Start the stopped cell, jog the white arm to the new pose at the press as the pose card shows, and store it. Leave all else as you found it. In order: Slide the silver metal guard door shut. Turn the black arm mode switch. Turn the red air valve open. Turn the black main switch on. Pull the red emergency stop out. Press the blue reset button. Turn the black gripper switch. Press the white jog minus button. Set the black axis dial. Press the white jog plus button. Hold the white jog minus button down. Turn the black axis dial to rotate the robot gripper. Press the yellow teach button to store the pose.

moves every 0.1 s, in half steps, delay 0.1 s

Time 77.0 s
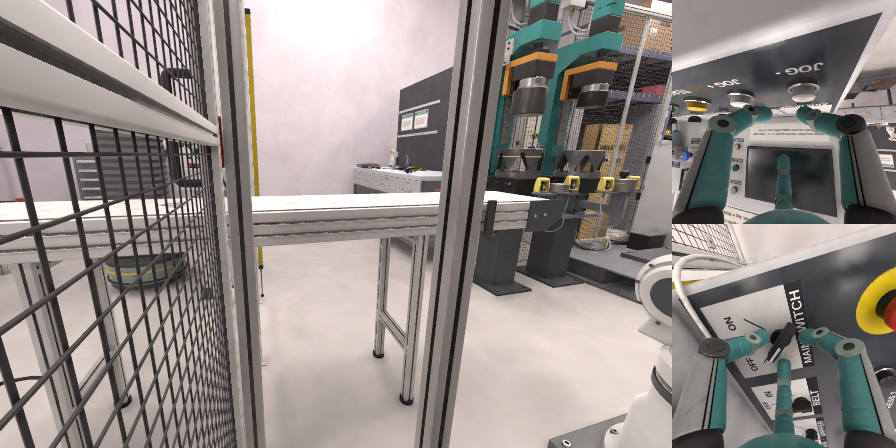C513 R294506727500600500413500548039t500473646i524514646m476514647e227439703 L217499874576564495473538589067t500525646i521488647m436463647e109489890

Lm482490491
Lm482490490
Lm485491490
Lm489493492
Lm491495494
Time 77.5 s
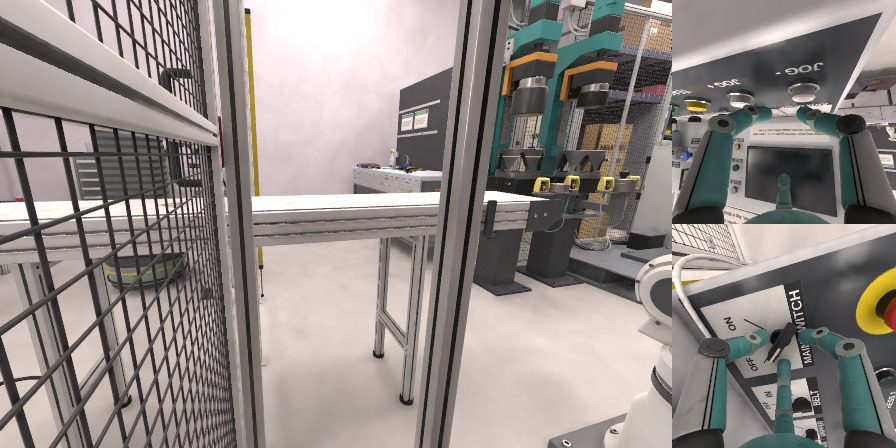C513 R294506727500600500413500548039t500473646i524514646m476514647e227439703 L217499874576564495473538589085t500525646i521488647m412449634e109489890

Rt500507500i494496500m507496500 Lm494497495
Rt500512500i490494500m510494500 Lm494497496
Rt500507500i495497500m505497500 Lm496498496
Rt500507497i490495496m510494495
Rt500516492i479488488m521487487
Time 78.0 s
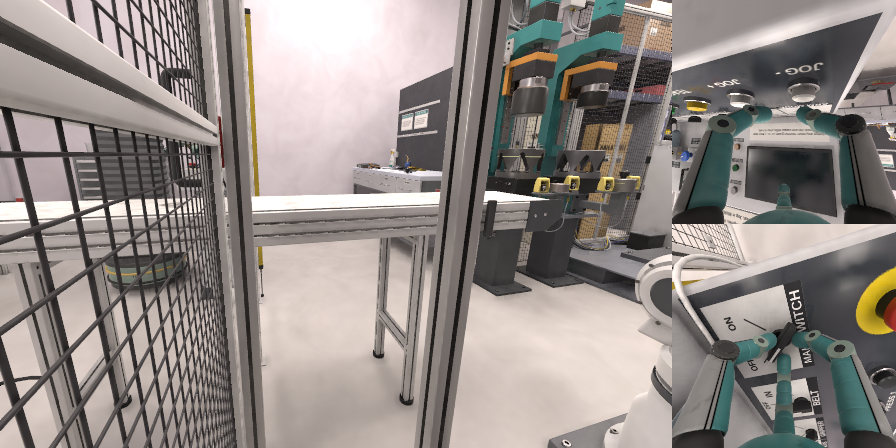C513 R294506727500600500413500548021t500482646i516509646m484509646e227439703 L217499874576564495473538589091t500525646i521488647m403444628e109489890

Rt500525486i470483478m530482478
Rt500527484i472483477m528483477 Lm498499498
Rt500525484i481485483m520485483
R496496501500508500500t500522487i481486484m520486484
R496498501500522500500t500521488i483487486m518487486
R498498500500546500500t500520489i484488487m517487487
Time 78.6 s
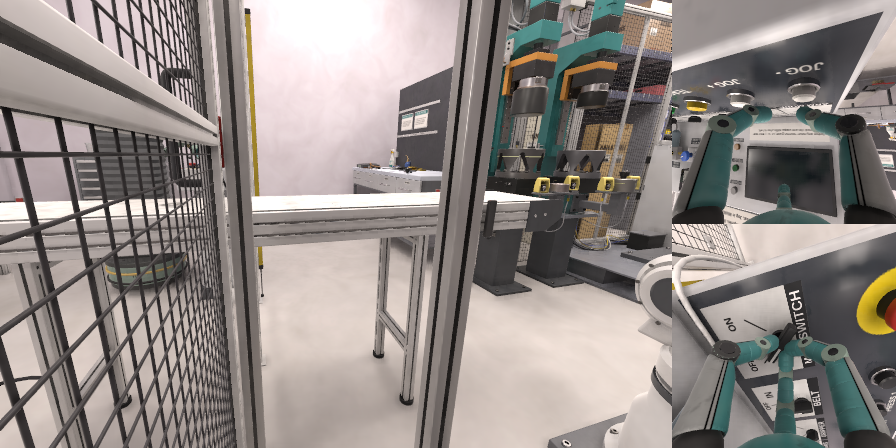C513 R294506727500600500414500551005t500485645i506506642m495506642e227439703 L217499874576564495473538589091t500525646i521488647m404444628e109489890

R498498500500576500500t500519490i484488488m515488488
R498498500500600500500t500518491i485489489m514488489
R500498500500616500500t500517491i485490490m513488490
R500498500500624500500t500516491i486492490m510488491
R498498499500628500500t500515492i485494491m507488493
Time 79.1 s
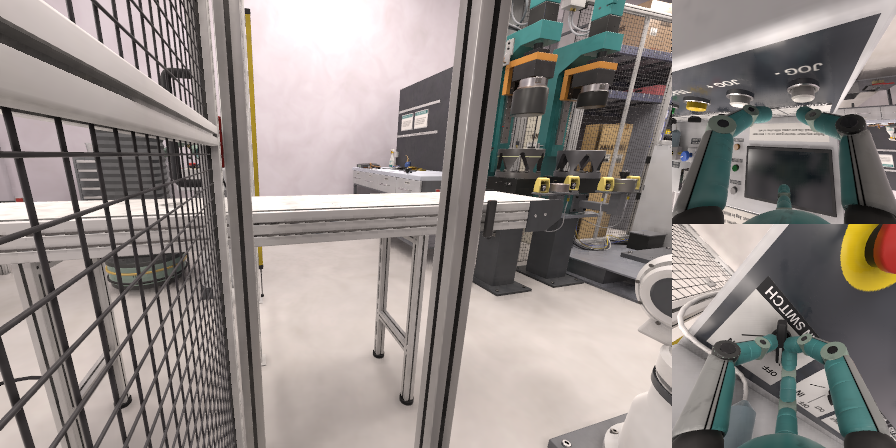C513 R295506728500600500450500587007t500484645i509503643m500509641e228439704 L217499874576565495473538589091t500525646i521488647m404444628e109489890

R497500497500628500500t500514493i485496491m503489495
R495500497500630502500t500513494i484499492m499490498
R493500496500630502500i482501492m495490500e507490513
R491500498500630502500t500512494i484498493
R490500500500620502500t500511494i485498493m493490501
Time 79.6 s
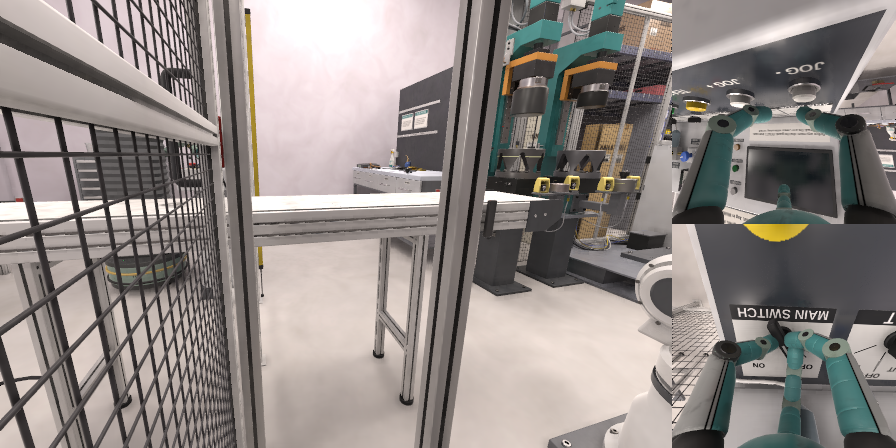C513 R296506727500600500537500593010t500485645i512503643m505510638e229437705 L217499874576565496473538589091t500525646i521488647m404444628e109489890

R492500502500600500500t500510495i488496494m495490501
R492500502500572502500t500511494i488495493m497490500
Ri488494493
Ri489494493
R491500504500508500500
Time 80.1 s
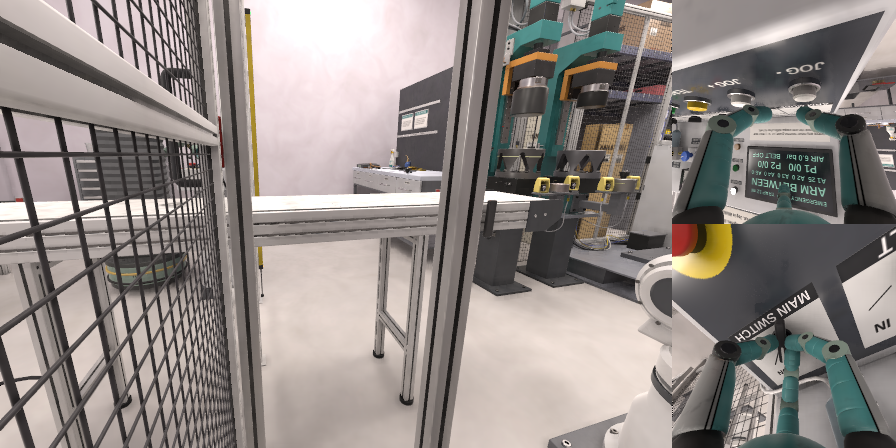C513 R296506726500600500574500567008t500485645i511503643m503509638e229436705 L217499874576565496473538589091t500525646i521488647m404444628e109489890

hold
Rt500512494i489492493m499490499
hold
Ri491490494
R493496504t500507497i495494497m501496499
R493486504t500501500i500500499m500499500
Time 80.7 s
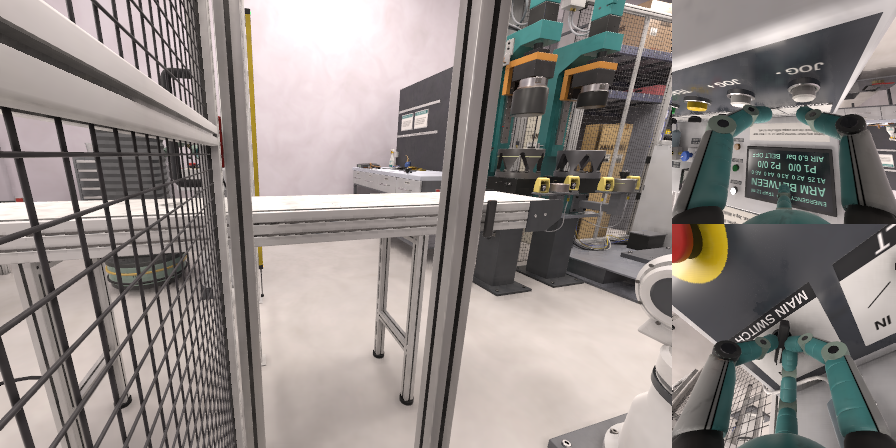C513 R296506727501600500576500565007t500484646i510504644m500508639e229436705 L217499874576565496473538589091t500525646i521488647m404444628e109489890

R491472504t500499500i501501500m499501500
R491450504t500498499i503501499m498501500
R483434498500492500500t500497499i503502499m497502500
R462432489500480500500t500493500i507505500m490504502
R432444474500462500500t500484501i515510502m479508505
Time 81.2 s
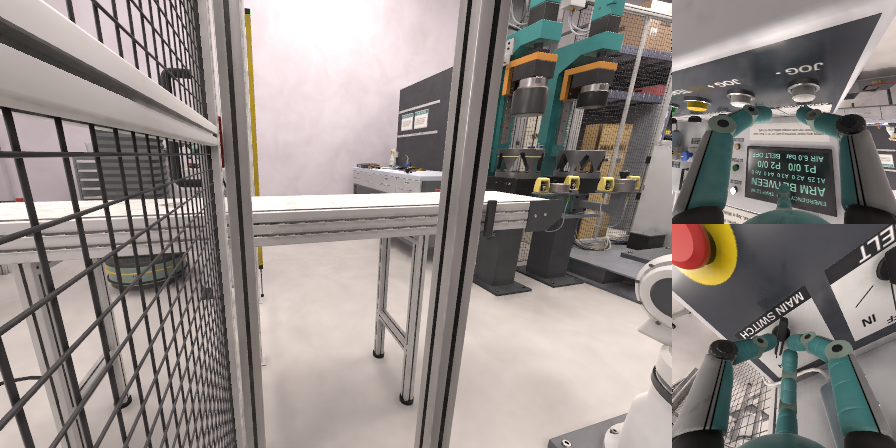C513 R295499727500600500575500566013t500481645i513506643m497510639e229434703 L217499874576564495473538589091t500525646i521488647m404444628e109489890

R395464460500442502500t500484501i516510503m476508506
R368484448500428502500i513508503m480506505
R357502447500422502500
R364516451500428502500m494501501
R394530464500444502500i501502500
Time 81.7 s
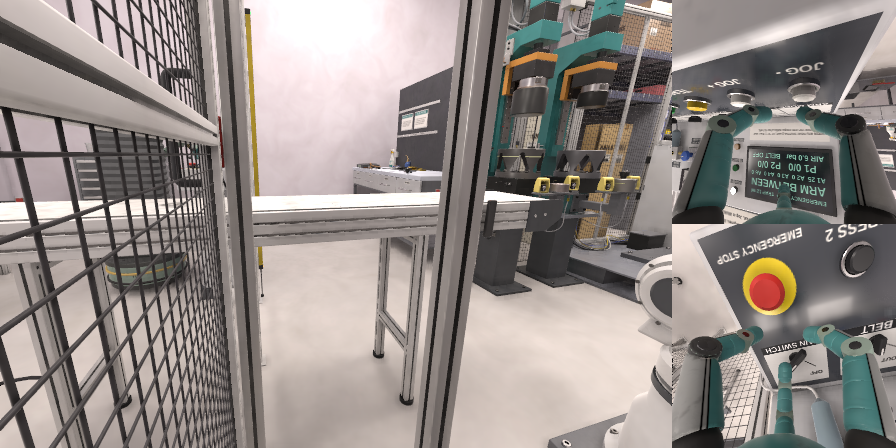C513 R273495718501600500540500591053t500464646i530517647m471518646e215432677 L217499874576564495473538589091t500525646i521488647m404444628e109489890

R430542476500462502500i501501500m498500500
R462550489
R482552494
R492544500
R496532501
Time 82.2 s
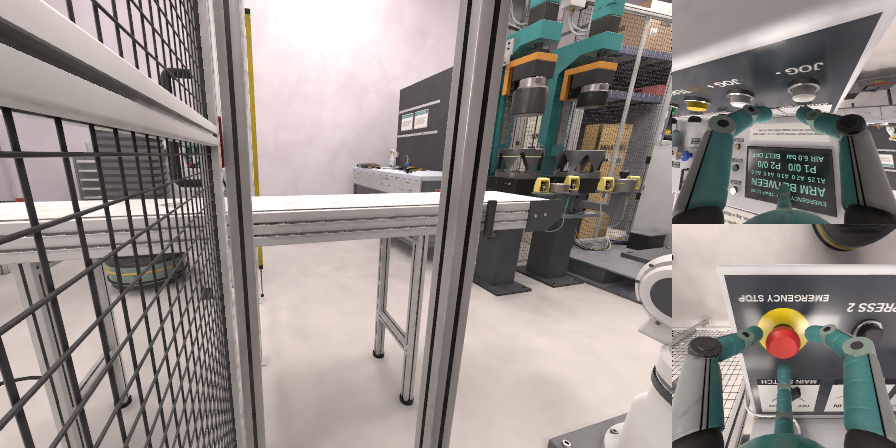C513 R264504715500600500525500597055t500464646i531518647m469518646e209435672 L217499874576565496473538589091t500525646i521488647m404444628e109489890

R496518501
L496498501
hold
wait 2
Rt500505500i495497500m504497500
Rt500512500i489494500m510494500
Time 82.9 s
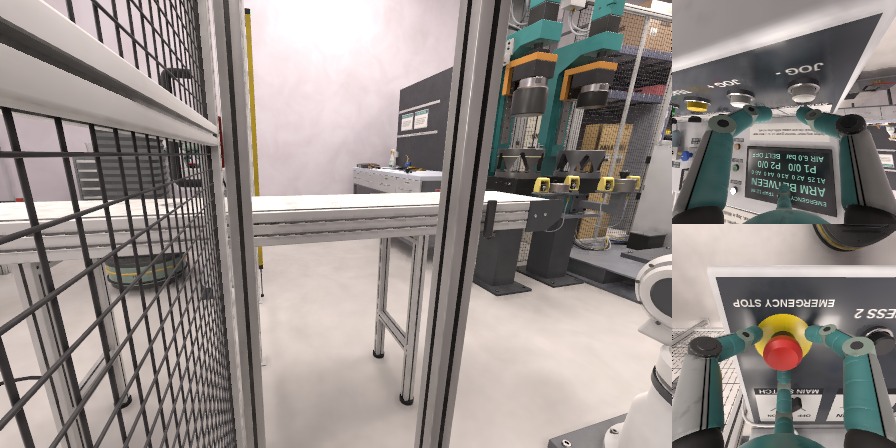C513 R264506715500600500525500597055t500464646i531518647m469518646e209436672 L217499874576564496473538589091t500525646i521488647m404444628e109489890

R498496500
Rt500504499i494497498m505497499
Rt500512495i483491492m516491493
Rt500520490i476486485m525485485
Rt500518492i479488488m523487488
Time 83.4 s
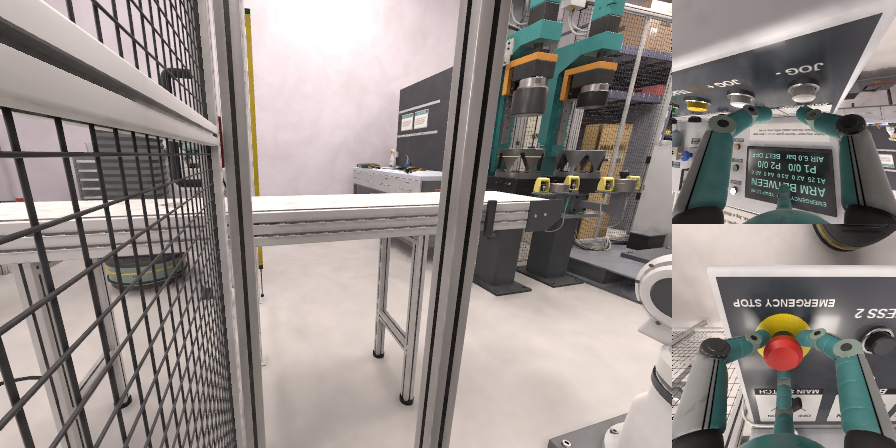C513 R264507715500600500525500597032t500475645i520511645m479512646e209437672 L217499874576565496473538589091t500525646i521488647m404444628e109489890

R498490500
R498484500i482489490m519488490
R498480500t500516493i481488489m520487489
R499476502t500519491i478486486m523485486
R499474502t500521490i475485484m526483483
R499474502t500522489i474484482m527482481
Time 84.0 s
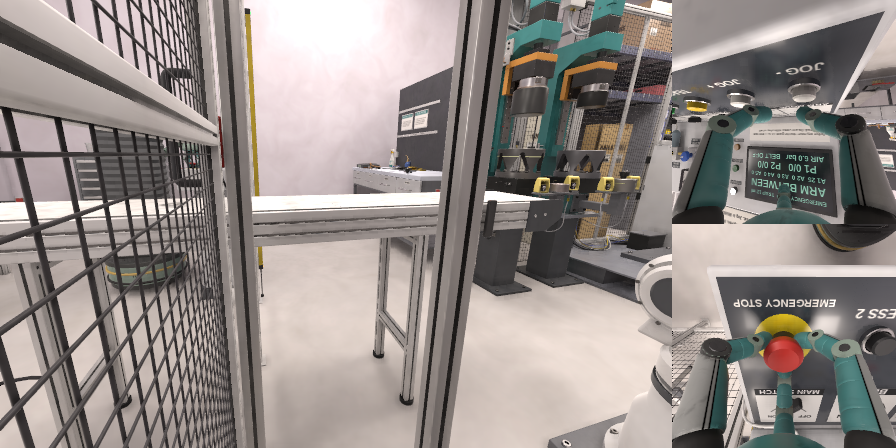C513 R264506715500600500525500597029t500477645i518511645m480512645e209436672 L217499874576565496473538589091t500525646i521488647m404444628e109489890

Ri475485483m526483482
Rt500518491i478488486m521487486
Rt500516492i480489488m519488488
Rt500515493i482490489m517489489
Rt500514494i483491490m516490490
hold
Rt500509496i489494494m511493494
R496490501t500502499i497498499m503498499
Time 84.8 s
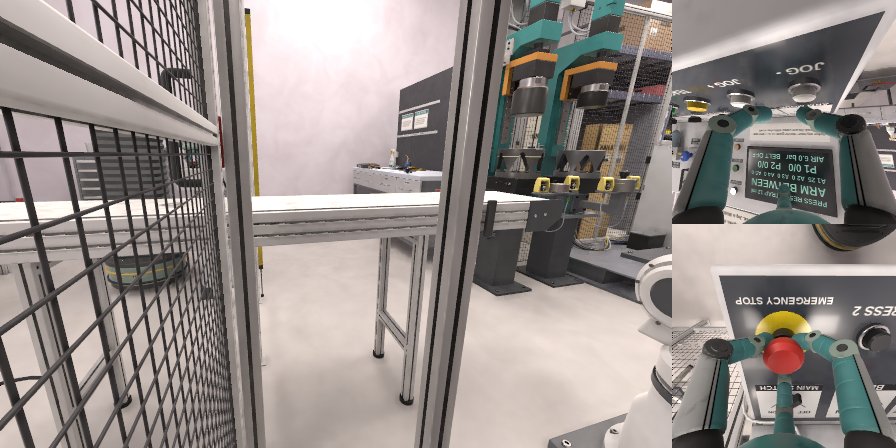C513 R264505715500600500525500597025t500477645i517509644m484511644e209436672 L217499874576565496473538589091t500525646i521488647m404444628e109489890

R496492501t500499500i501500500m499500500
R496496501t500498500i502501500m498501500
Rt500497500i503502500m497502500
R496496501t500495500i506503500m495503500
R496492501t500491501i510506501m490505501
R496486501i511507501m489505501
R496474501i507504501m492503501
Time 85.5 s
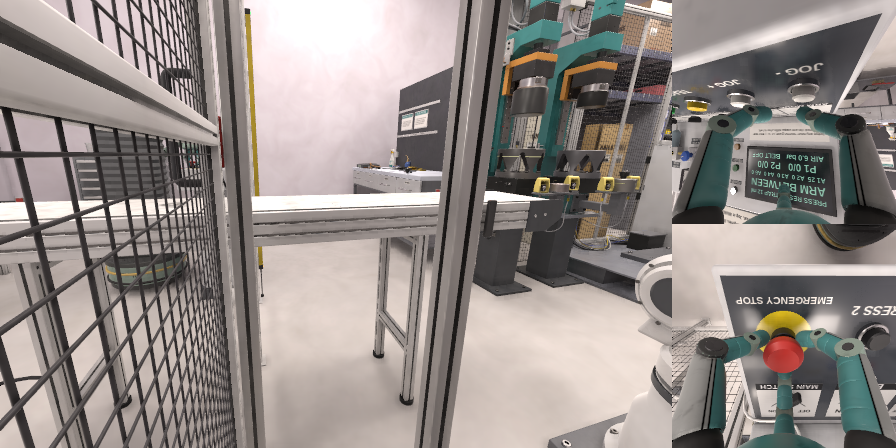C513 R264504715500600500525500597042t500470646i525514645m476515645e209435672 L217499874576564496473538589091t500525646i521488647m404444628e109489890

R497458503i503502501m497501501
R494444510500498498500
R491442529500494498500
R485448557501488496500
R477466598500478492500
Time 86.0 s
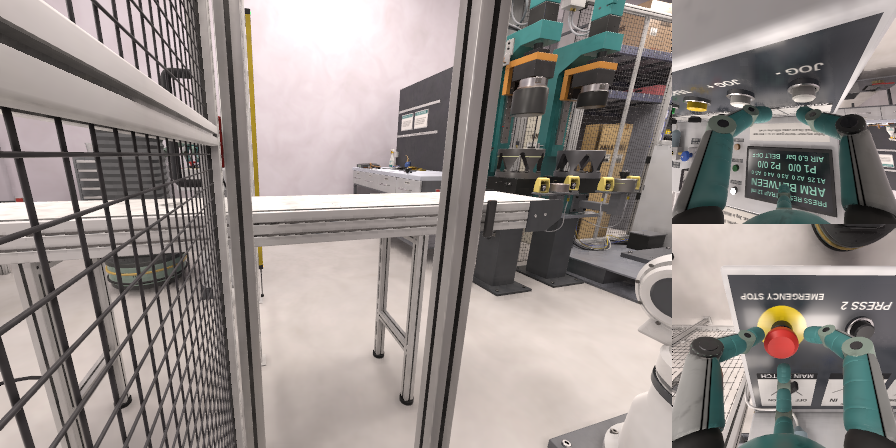C513 R264496717501600500523500597052t500466646i530517646m471517646e210432672 L217499874576564496473538589091t500525646i521488647m404444628e109489890

R471480633500472490500
R463492659499466486500
R462496672501464485500
R459498677501462485500
R459498677501462485500
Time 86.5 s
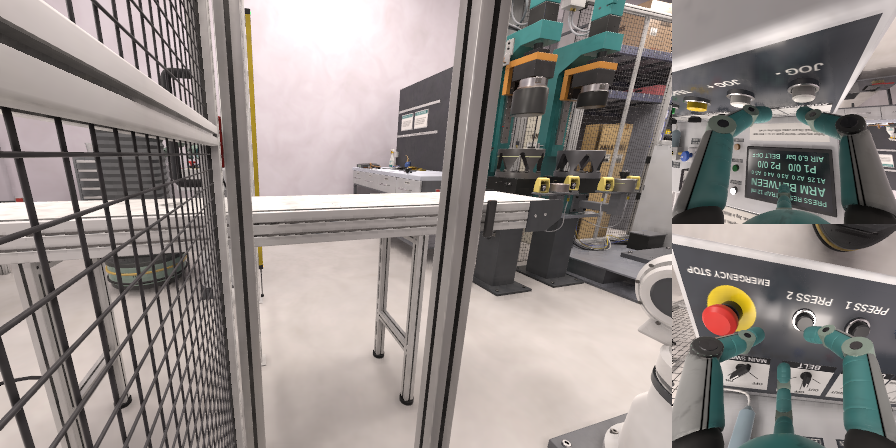C513 R259493743508600501504499600052t500466646i530517646m471517646e219434684 L217499874576565496473538589091t500525646i521488647m404444628e109489890

R460498679501462485500
R461500675501464485500
R464506661502466485500
R468514636501470487500
R475526599501478489500
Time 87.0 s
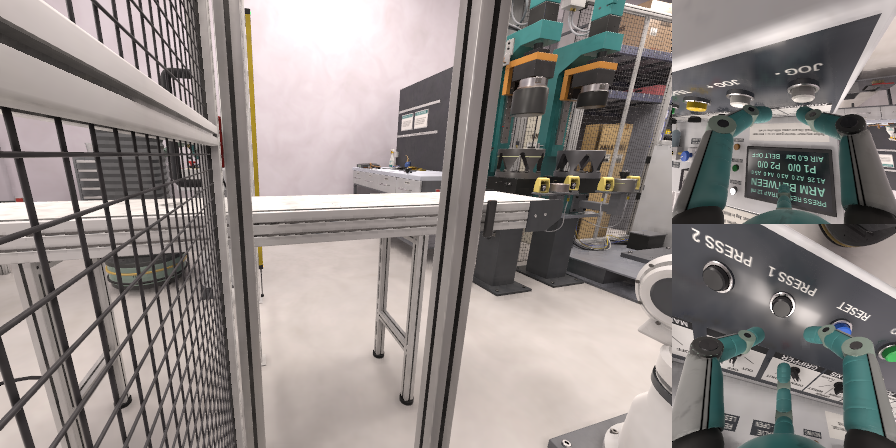C513 R252494776517598504481500598052t500466646i530517646m471517646e229438706 L217499874576564496473538589091t500525646i521488647m404444628e109489890

R482534562501486494500
R491540531
R495540512
R497534503
R498526499
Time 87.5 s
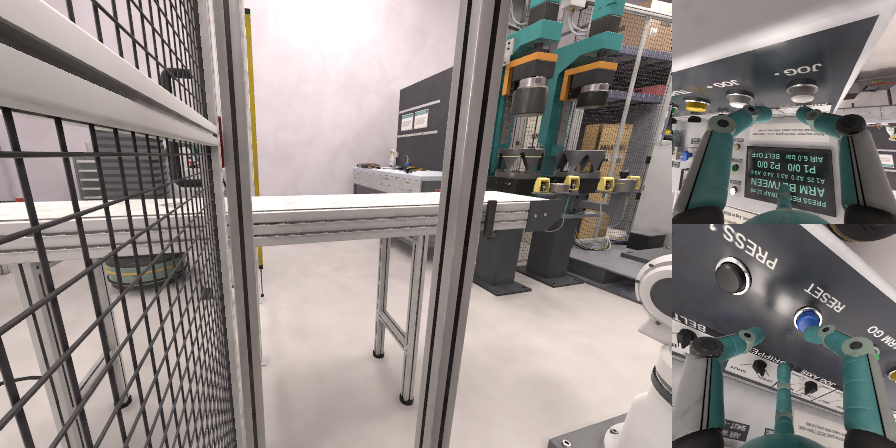C513 R250501786520598505473500596052t500466646i530517646m471517646e229444714 L217499874576564495473538589091t500525646i521488647m404444628e109489890

hold
hold
hold
hold
R501496496t500505500i497499501m505497500
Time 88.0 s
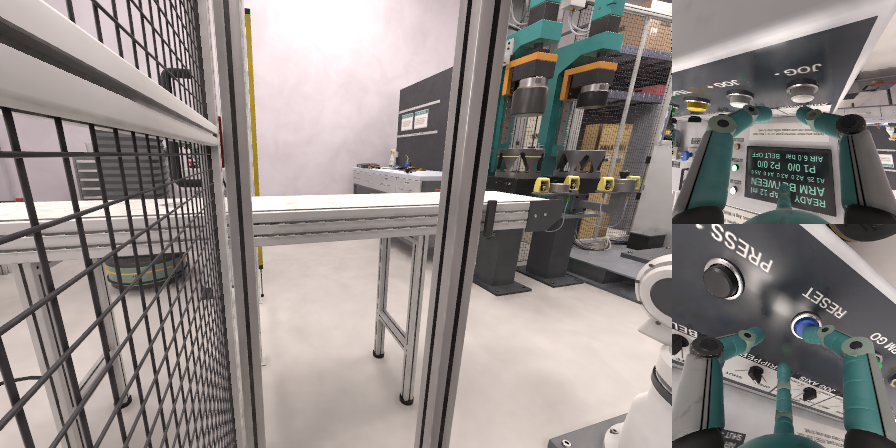C513 R250503787520598506473500596051t500466646i529516645m471517646e228445714 L217499874576564495473538589091t500525646i521488647m404444628e109489890

R501484498t500511500i491496501m510494500
R506466499500496498500t500511500m510494500
R513452501498488500500t500501500i500500501m501500500
R533452508494468501500t500507498i491494497m510494496
R556462517490448502500t500517493i479488489m522488489
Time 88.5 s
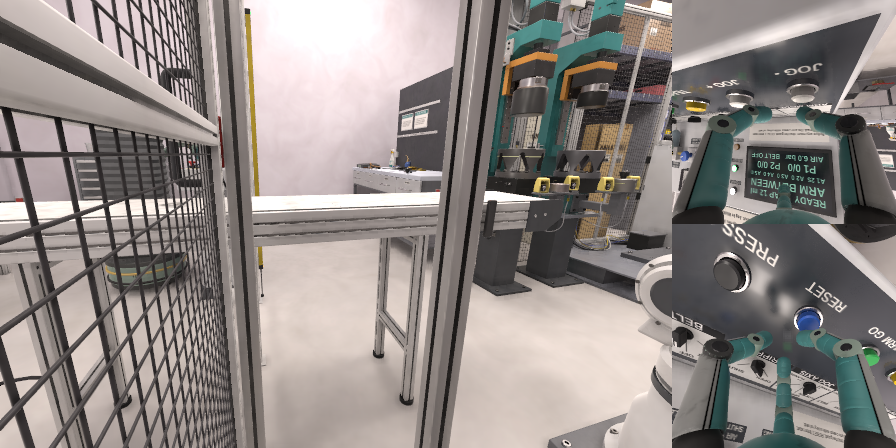C513 R252498787519598506468501595034t500475646i522513646m479512646e230441714 L217499874576564495473538589091t500525646i521488647m404444628e109489890

R581478527486424503500t500502501i498499501m502499501
R599490533484410504500t500502499i496498499m503498499
R601502535483408504500t500492504i509506506m489506506
R592510531484414504500
R567522523488434503500
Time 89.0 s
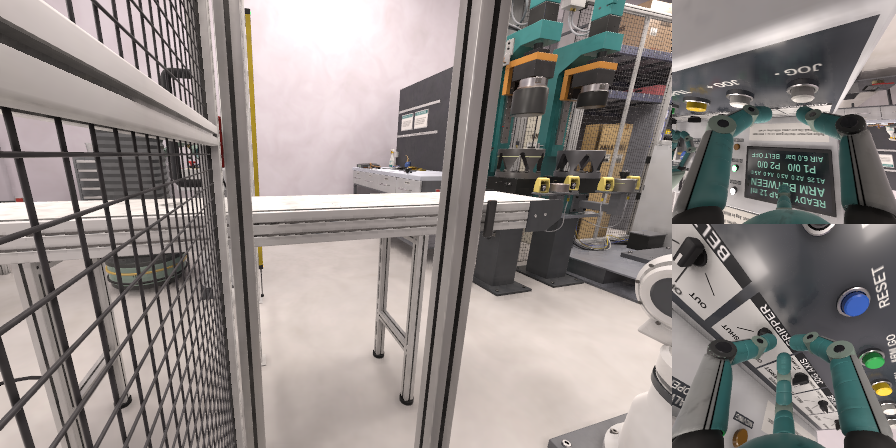C513 R267496792514599505429507570019t500481645i515509645m486508645e232440722 L217499874576565496473538589091t500525646i521488647m404444628e109489890

R545532514492456502500
R522540505496476499500i501500500
R509542502
R501536498
R500526498
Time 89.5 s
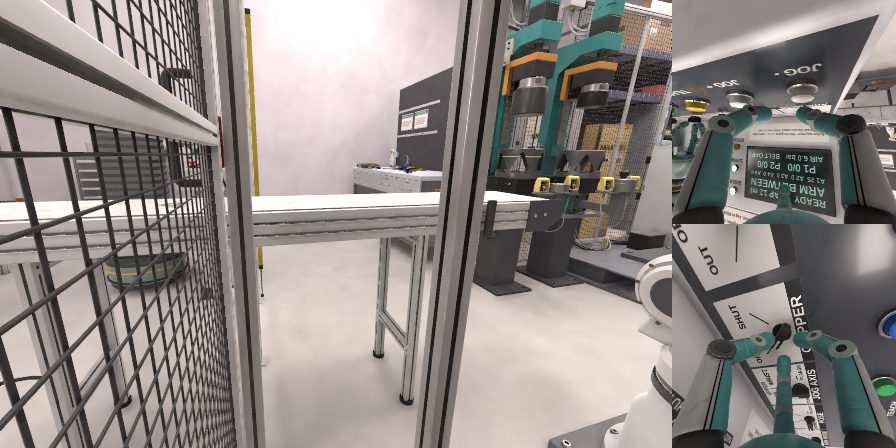C513 R274503795511599503413509549026t500479646i518511647m482510647e231444732 L217499874576564495473538589091t500525646i521488647m404444628e109489890

R498516499
hold
hold
hold
hold
hold
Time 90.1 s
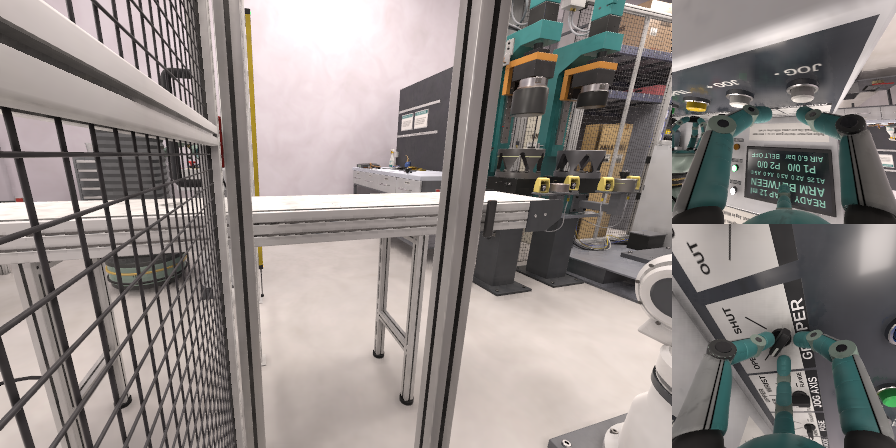C513 R274506795512599503413509549026t500479646i518511647m482511647e231445732 L217499874576564495473538589091t500525646i521488647m404444628e109489890

hold
R499498496
hold
hold
R499498496
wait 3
Rt500504500i496498500m504498500
Rt500505500i496497500
Rt500503500i498499500m502499500
Rt500506498i492495496m509495496
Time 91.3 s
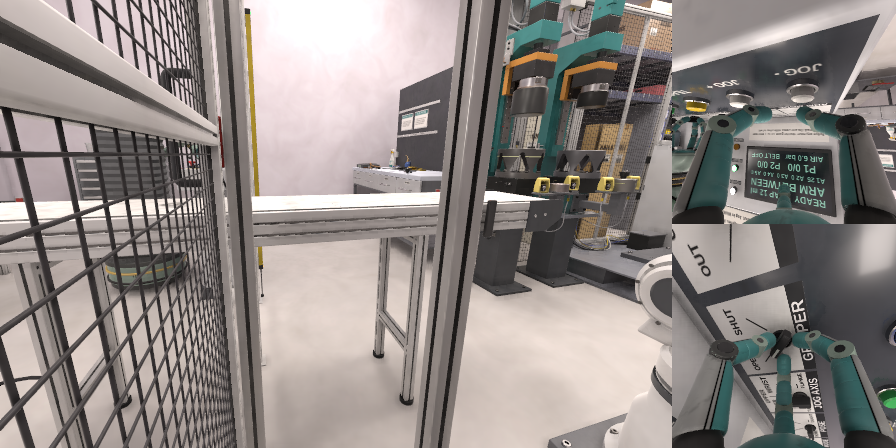C513 R275506794512599503413509549020t500482647i515509647m484509647e231446732 L217499874576564495473538589091t500525646i521488647m404444628e109489890

R498496499502502500500t500512494i485491491m516491491
R498496499502516501500t500514492i482490489m518490489
R500494500504536501500t500509495i493495496m507495496
R500494500509568502500t500509496i495495497m504495497
R500492500511596503500i496495498
